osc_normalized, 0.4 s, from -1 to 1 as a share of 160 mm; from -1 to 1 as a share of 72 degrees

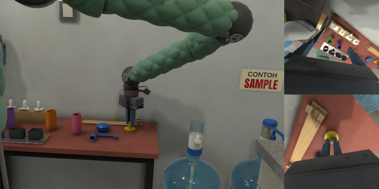R 515 -602 821, -1 0 -100, -87 -50 1, 12. L 740 -14 1058, 0 0 -100, 0 -100 0, 110. Camera -591 -287 1238, 92 -30 -24, -30 -95 5

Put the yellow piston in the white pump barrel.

[-0.022, -0.039, 0.257, 0.000, 0.000, 0.000, 1.00, 0.001, -0.003, -0.001, 0.000, 0.000, 0.000, -1.00]
